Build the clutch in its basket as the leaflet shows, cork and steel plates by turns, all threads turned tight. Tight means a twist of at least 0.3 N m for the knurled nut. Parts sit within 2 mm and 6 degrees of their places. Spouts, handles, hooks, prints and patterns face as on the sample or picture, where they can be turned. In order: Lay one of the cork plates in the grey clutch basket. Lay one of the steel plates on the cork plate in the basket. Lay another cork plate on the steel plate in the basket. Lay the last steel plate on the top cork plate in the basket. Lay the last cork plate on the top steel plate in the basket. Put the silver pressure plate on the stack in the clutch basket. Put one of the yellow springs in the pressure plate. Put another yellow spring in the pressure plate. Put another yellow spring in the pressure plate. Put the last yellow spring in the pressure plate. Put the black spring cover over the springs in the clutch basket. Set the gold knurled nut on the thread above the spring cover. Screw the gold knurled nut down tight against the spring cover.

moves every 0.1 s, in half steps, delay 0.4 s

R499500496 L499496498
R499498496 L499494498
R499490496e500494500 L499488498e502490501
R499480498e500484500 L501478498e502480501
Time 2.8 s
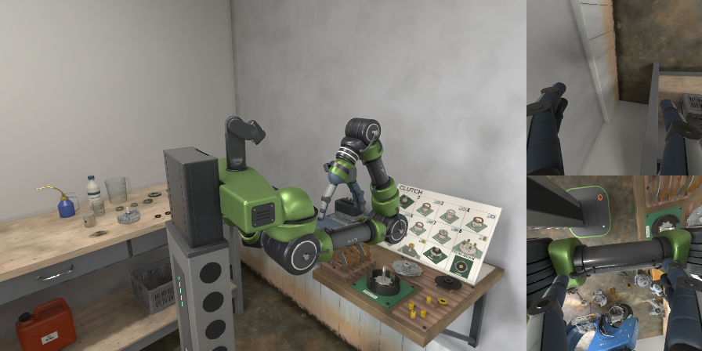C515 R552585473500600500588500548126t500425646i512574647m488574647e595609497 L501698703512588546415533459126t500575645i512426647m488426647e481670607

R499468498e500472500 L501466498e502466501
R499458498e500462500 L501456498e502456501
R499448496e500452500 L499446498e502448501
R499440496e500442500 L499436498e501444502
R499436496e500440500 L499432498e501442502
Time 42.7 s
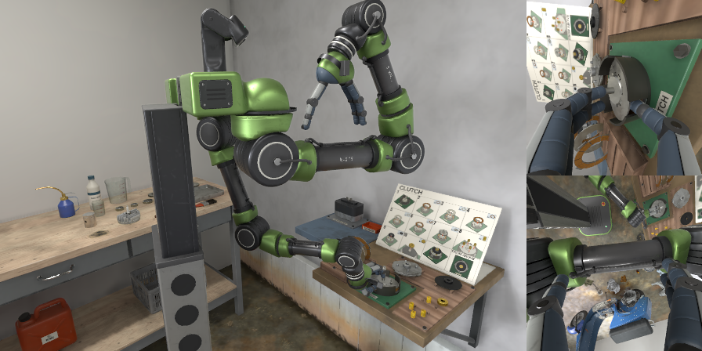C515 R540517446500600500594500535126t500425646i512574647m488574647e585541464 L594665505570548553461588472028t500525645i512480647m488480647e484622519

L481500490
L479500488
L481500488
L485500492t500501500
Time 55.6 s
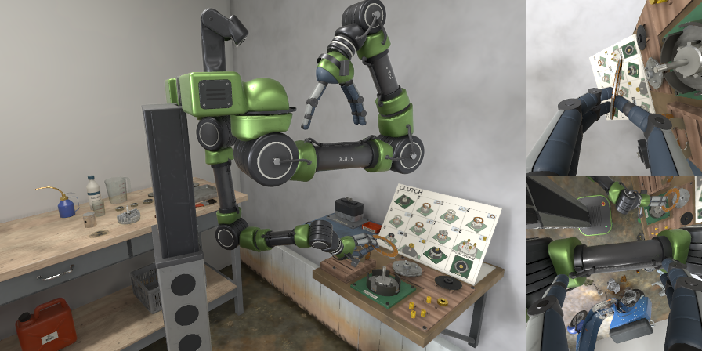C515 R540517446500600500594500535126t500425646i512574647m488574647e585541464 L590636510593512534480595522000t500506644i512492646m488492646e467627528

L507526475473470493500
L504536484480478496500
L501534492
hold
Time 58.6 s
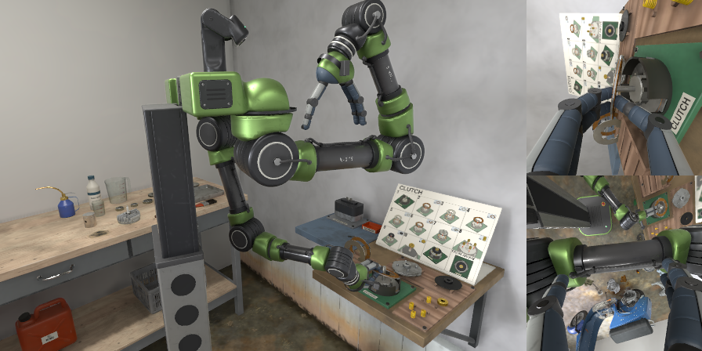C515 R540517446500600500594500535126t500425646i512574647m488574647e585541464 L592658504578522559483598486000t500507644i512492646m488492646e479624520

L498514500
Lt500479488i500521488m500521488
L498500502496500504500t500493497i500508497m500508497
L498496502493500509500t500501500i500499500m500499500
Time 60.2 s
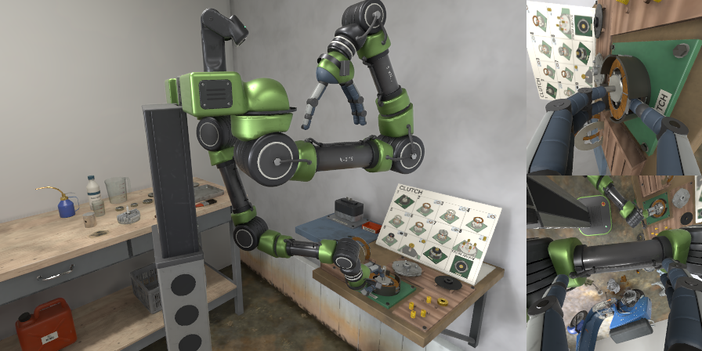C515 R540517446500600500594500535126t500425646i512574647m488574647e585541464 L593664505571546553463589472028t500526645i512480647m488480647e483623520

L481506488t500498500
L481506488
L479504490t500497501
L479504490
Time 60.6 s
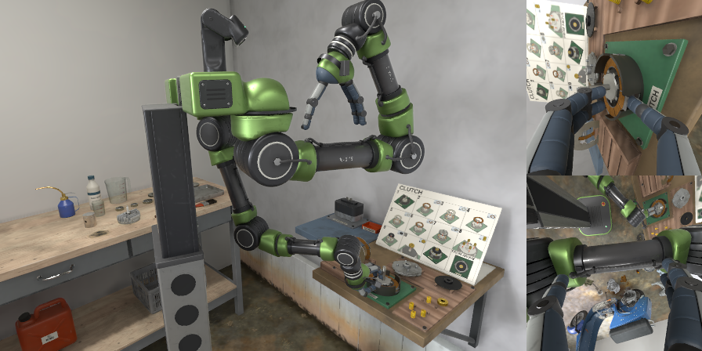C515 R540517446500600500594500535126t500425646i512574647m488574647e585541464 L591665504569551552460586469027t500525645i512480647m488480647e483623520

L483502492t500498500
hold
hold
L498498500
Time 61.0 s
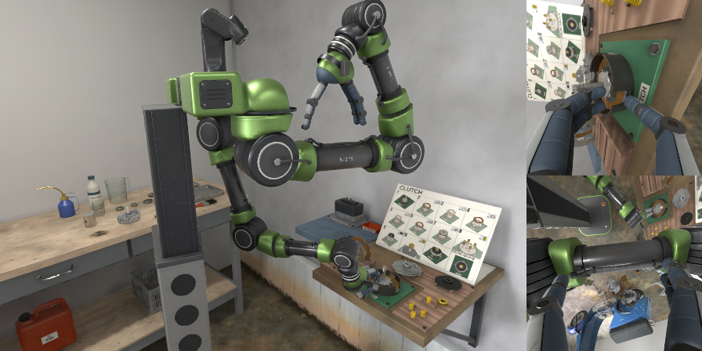C515 R540517446500600500594500535126t500425646i512574647m488574647e585541464 L588667501568552552459586469025t500522646i512480647m488480647e481623520

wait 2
L487490492
L473476487500502500500t500496500i500504500m500504500
L458450495506512503500i500505500m500505500
L450426512511524505500t500496500i500505500
L450412532517534508500t500493498i500506498m500506498
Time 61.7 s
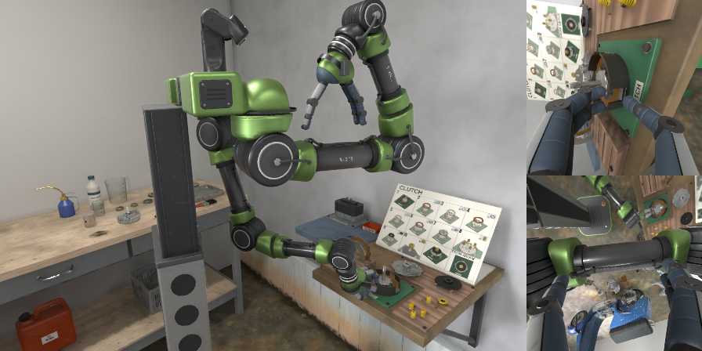C515 R540517446500600500594500535126t500425646i512574647m488574647e585541464 L587667500568552552459586469023t500521645i512480647m488480647e480624520

L457414543521540510500t500499500i500501500m500501500
L468428547523542511500t500495498i500505498m500505498
L479446544523542511500t500502501i500499501m500499501
L487462541523542511500
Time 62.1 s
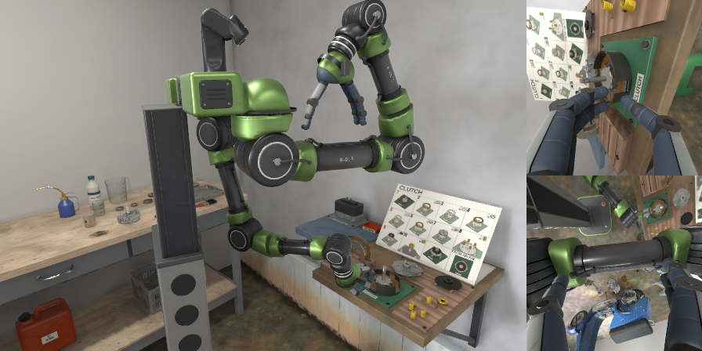C515 R540517446500600500594500535126t500425646i512574647m488574647e585541464 L581658500572551548455586475015t500516645i512485647m488485647e474625523

L491472539525542511500
L496478538525544509500
L498484536523544511500
L500488534523544511500
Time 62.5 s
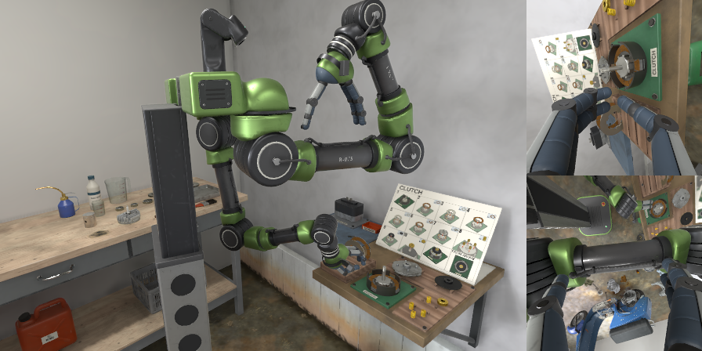C515 R540517446500600500594500535126t500425646i512574647m488574647e585541464 L576648506578551537447585495008t500513644i512488646m488488646e469626527

L502492534523542511500
L502494532523544511500
L504494533523544511500
L504494533523544511500
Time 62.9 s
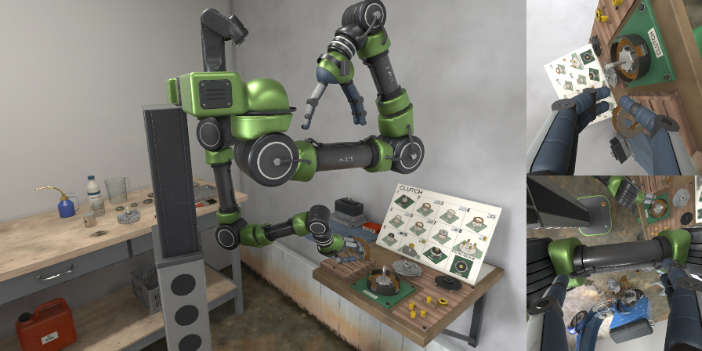C515 R540517446500600500594500535126t500425646i512574647m488574647e585541464 L575644512582551524444581520012t500516645i512486647m488486647e464627530

L502496532523544511500
L502494532523544511500
L502494532523544511500
L504494533523544509500
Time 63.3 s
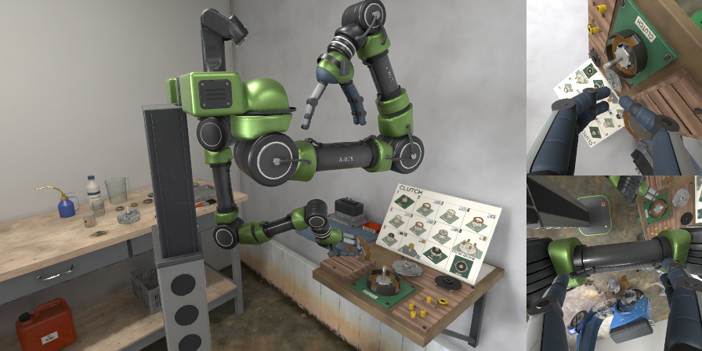C515 R540517446500600500594500535126t500425646i512574647m488574647e585541464 L576643517583555509447573543012t500516645i512486647m488486647e462627531

L504494533523544511500
L506494533525544511500
L506492533525544511500
L504494533523544511500
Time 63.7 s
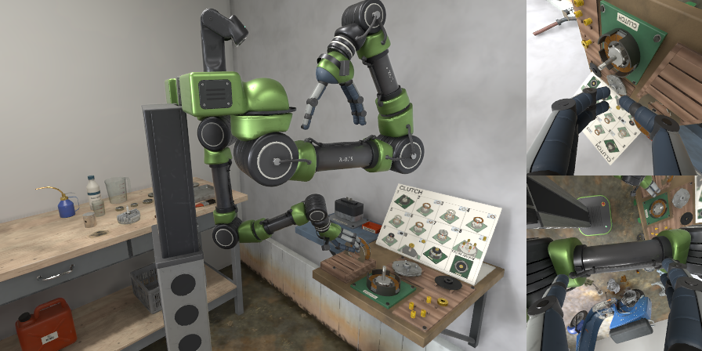C515 R540517446500600500594500535126t500425646i512574647m488574647e585541464 L577642523580560496457563565012t500516645i512486647m488486647e461627532

L504494533523544511500
L504494533523544511500
L506492533523544509500
L506492533523544511500
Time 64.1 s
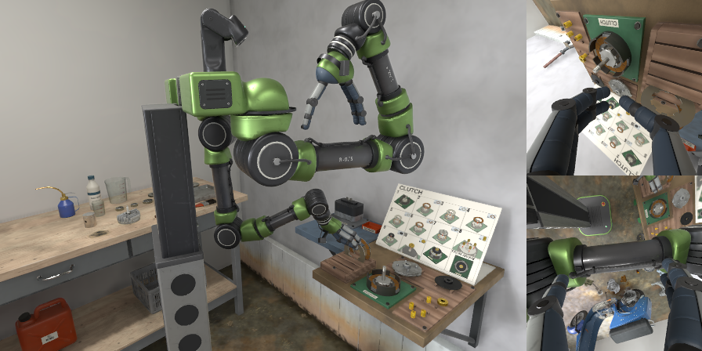C515 R540517446500600500594500535126t500425646i512574647m488574647e585541464 L578641528574566485472551582012t500516645i512486647m488486647e462627532

L504494531523544511500
L504494531523542511500
L504494531523542511500
L506494531523544511500
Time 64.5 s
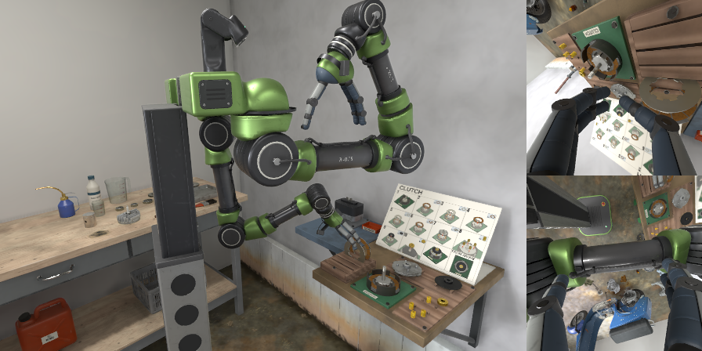C515 R540517446500600500594500535126t500425646i512574647m488574647e585541464 L579641534563573475494537593012t500516645i512486647m488486647e466627533

L506492531523544511500
L506494531523544511500
L506494531523544511500
L504494531523544511500
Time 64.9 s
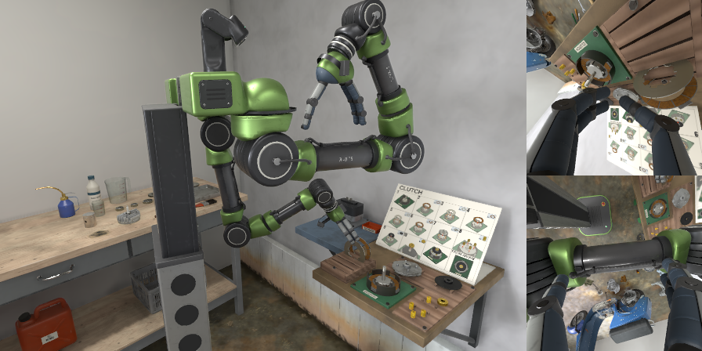C515 R540517446500600500594500535126t500425646i512574647m488574647e585541464 L580640538553580471513526596012t500516645i512486647m488486647e469626533

L504492531523544511500
L505492529523544511500
L507494529523544511500
L507494529523544509500
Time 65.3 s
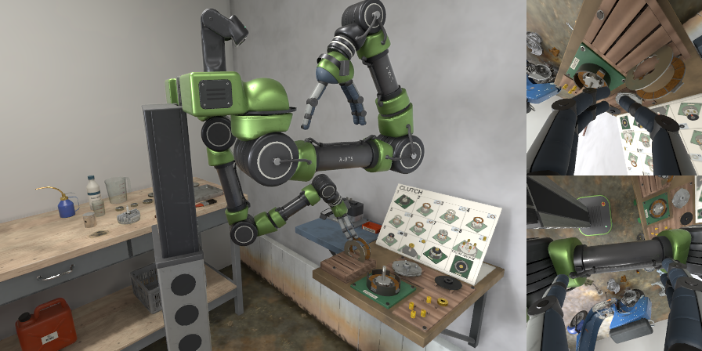C515 R540517446500600500594500535126t500425646i512574647m488574647e585541464 L581640543540587470536515592012t500516645i512486647m488486647e475626535

L507496529523544509500
L505500529523544511500
L505506527523542511500
L504520521517532508500
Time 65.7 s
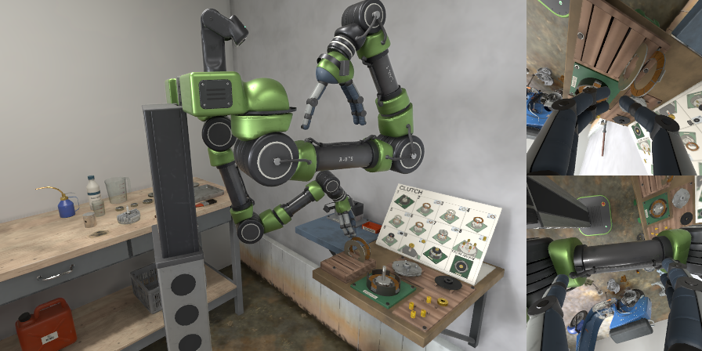C515 R540517446500600500594500535126t500425646i512574647m488574647e585541464 L582639548527593473557507582012t500516645i512486647m488486647e480624536

L501530512
L497528506504508500500
hold
hold
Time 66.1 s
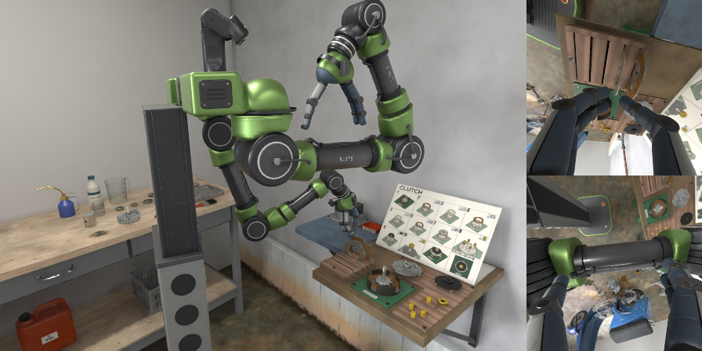C515 R540517446500600500594500535126t500425646i512574647m488574647e585541464 L583639553515597480576501565012t500516645i512486647m488486647e485623538

L498500500
hold
hold
hold
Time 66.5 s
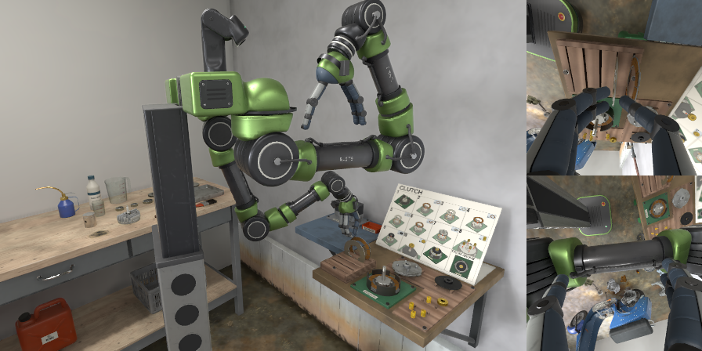C515 R540517446500600500594500535126t500425646i512574647m488574647e585541464 L583643555512598484581500559012t500516645i512486647m488486647e484623538

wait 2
L498508498
L498520496
L501532494
L501536494502500502500
L501536494
L500532496
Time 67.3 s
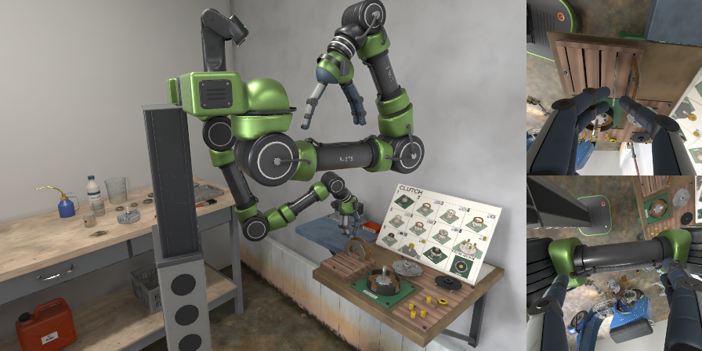C515 R540517446500600500594500535126t500425646i512574647m488574647e585541464 L583644555512598484581500559012t500516645i512486647m488486647e484623538

L500522496
hold
hold
Lt500496500i500504500m500504500
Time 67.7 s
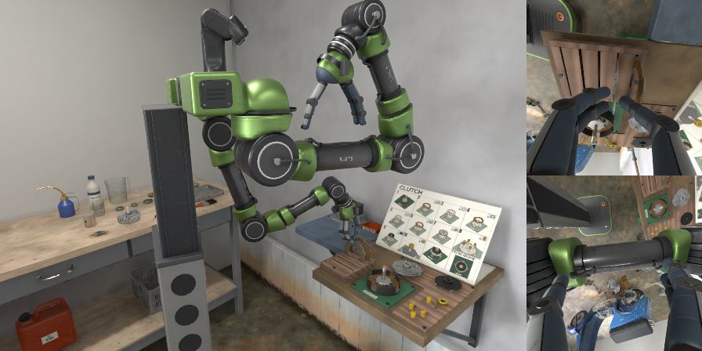C515 R540517446500600500594500535126t500425646i512574647m488574647e585541464 L584650554511598484581500559012t500516645i512486647m488486647e483624537

Li500505500m500505500
Lt500495500i500505500m500505500
Lt500495500i500505500m500505500
Lt500495500i500505500m500505500
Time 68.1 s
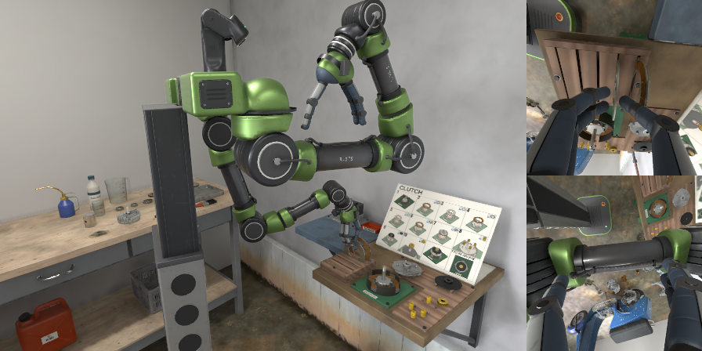C515 R540517446500600500594500535126t500425646i512574647m488574647e585541464 L584652554511598484581500559012t500516645i512486647m488486647e482624537

Lt500495500i500505500m500505500
Lt500494497i500505497m500505497
Lt500482489i500514492m500514492
Lt500472480i500523486m500523486
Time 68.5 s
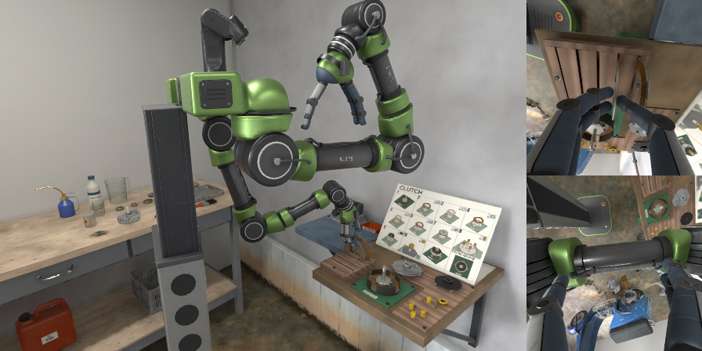C515 R540517446500600500594500535126t500425646i512574647m488574647e585541464 L584652554511598484581500559001t500510645i512492647m488492647e482624537

Lt500471480i500524486m500525486
Li500524486
Lm500525486
hold
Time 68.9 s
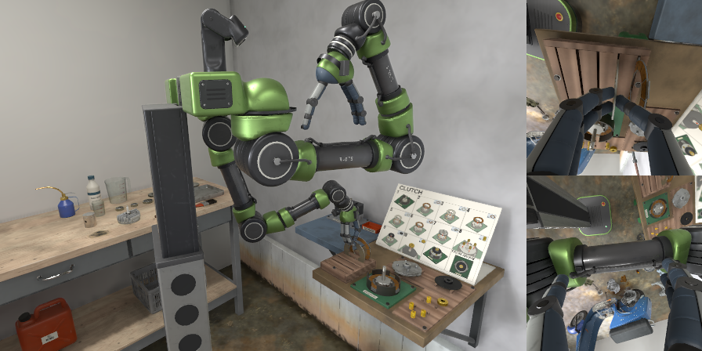C515 R540517446500600500594500535126t500425646i512574647m488574647e585541464 L584652554511598484581500559000t500508645i512494646m488493646e482624537

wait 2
L498480500
L498460500500500498500
L500434498496500496500
L503416494493500493500
L508392485485500488500
L513378477476500483500
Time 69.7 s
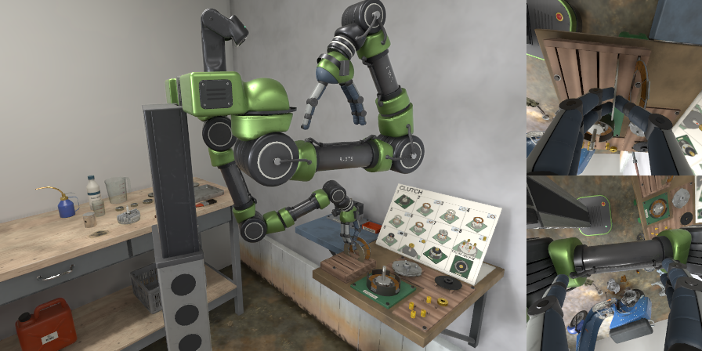C515 R540517446500600500594500535126t500425646i512574647m488574647e585541464 L584652554511598484581501559000t500506644i512494646m488494646e482624537

L515382472470494480500
L514398469466488478500
L510430469464480480500
L505460470466474482500
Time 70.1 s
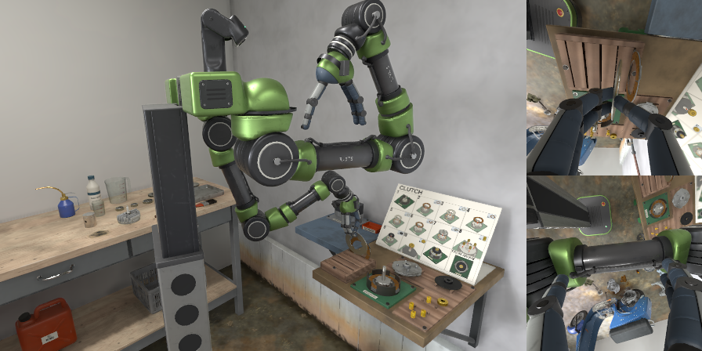C515 R540517446500600500594500535126t500425646i512574647m488574647e585541464 L585637552515597479581500559000t500506644i512494646m488494646e487622539

L501486472466468484500
L499500474467464486500
L499506474467462486500
L497510473467462486500t500473482i500525486m500525485
